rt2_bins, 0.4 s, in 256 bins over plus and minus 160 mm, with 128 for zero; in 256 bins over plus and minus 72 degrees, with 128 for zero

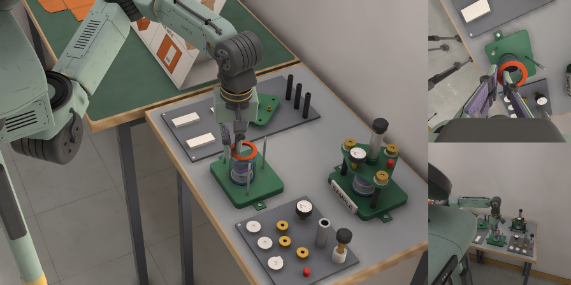R 569 -152 106, -1 2 -100, 91 -42 -2, 9. Base. Camera 64 -927 1005, 37 62 -69, 86 -50 1

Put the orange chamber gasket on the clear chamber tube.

0 128 128 120 128 128 128 255 128 128 128
